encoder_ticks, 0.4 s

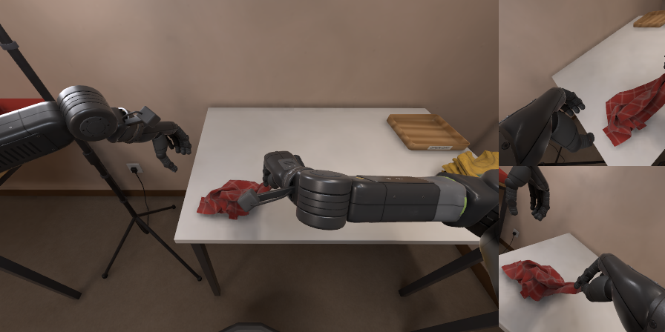R joints 78 37 -81 134 26 -88 82, 438 -46 951, 30 12 -95, 93 18 31, 0, tips 9 53 120, 21 46 124, 4 63 123, -13 52 122, -27 54 109. L joints 96 59 -88 111 78 -55 45, 504 180 969, -7 -25 -97, -96 27 0, 50, tips 15 -14 124, 21 -79 125, 4 -79 126, -12 -80 122, -28 -82 109. Torso joints 258. Base. Head 0 42. Camera 111 1 1348, 69 0 -72, 0 -100 0
2935,2466,1126,3574,2339,1050,2983,0,9,53,120,21,46,124,4,63,123,-13,52,122,-27,54,109,3135,2720,1042,3308,2939,1425,2559,50,15,-14,124,21,-79,125,4,-79,126,-12,-80,122,-28,-82,109,258,0,0,2048,2048,2525

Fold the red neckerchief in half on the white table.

3000,2446,1198,3506,2450,1057,2932,0,20,81,102,18,26,113,4,58,121,-13,52,122,-27,54,109,3111,2751,1068,3267,3055,1470,2455,50,15,-14,124,21,-79,125,4,-79,126,-12,-80,122,-28,-82,109,258,0,0,2048,2046,2525
